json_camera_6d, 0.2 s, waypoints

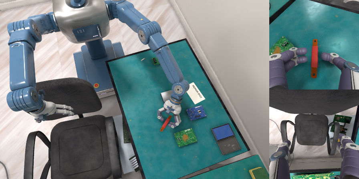R -363 122 764, 0 38 92, 96 -26 11, 126, tips 0 -75 146, 12 74 147, -12 74 147. L 176 189 935, -22 85 48, -80 -44 41, 32, tips 0 25 130, 12 -24 130, -12 -24 130. Camera 958, 0 -39 -92
{"right": {"position": [-0.363, 0.122, 0.764], "rotation": [-0.286, -0.884, 0.369, 0.958, -0.264, 0.109], "gripper": 0.126, "thumb": [0.000, -0.075, 0.146], "index": [0.012, 0.074, 0.147], "middle": [-0.012, 0.074, 0.147]}, "left": {"position": [0.176, 0.189, 0.935], "rotation": [-0.563, 0.291, -0.773, -0.796, -0.443, 0.413], "gripper": 0.032, "thumb": [0.000, 0.025, 0.130], "index": [0.012, -0.024, 0.130], "middle": [-0.012, -0.024, 0.130]}}

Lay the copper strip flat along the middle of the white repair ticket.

{"right": {"position": [-0.364, 0.121, 0.764], "rotation": [-0.286, -0.884, 0.369, 0.958, -0.264, 0.109], "gripper": 0.126, "thumb": [0.000, -0.075, 0.146], "index": [0.012, 0.074, 0.147], "middle": [-0.012, 0.074, 0.147]}, "left": {"position": [0.175, 0.192, 0.940], "rotation": [-0.562, 0.301, -0.771, -0.799, -0.437, 0.412], "gripper": 0.033, "thumb": [0.000, 0.026, 0.130], "index": [0.012, -0.025, 0.131], "middle": [-0.012, -0.025, 0.131]}}
